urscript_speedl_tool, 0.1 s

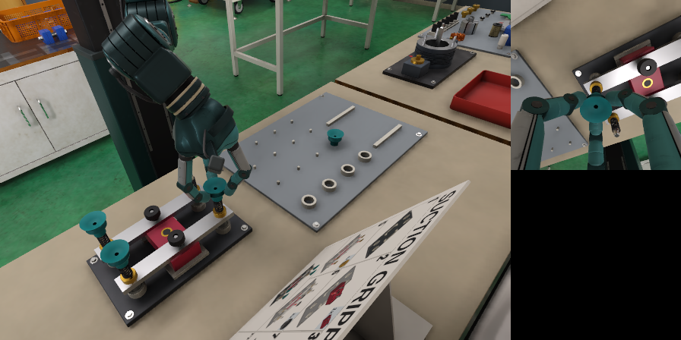R -89 380 398, 0 100 0, -97 0 23, 29, tips 0 -23 151, 20 11 152, -20 12 152. Base. Camera 1350, -4 66 75, 100 6 0

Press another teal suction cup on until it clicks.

speedl(in_tool([0.001, -0.001, 0.006, 0.00, 0.00, 0.00]), a=5)
rq_move(227)
set_thumb([0.000, -0.086, 0.036])
set_index([0.116, 0.065, 0.061])
set_middle([-0.115, 0.065, 0.061])
set_base([0.000, 0.000, 0.00])
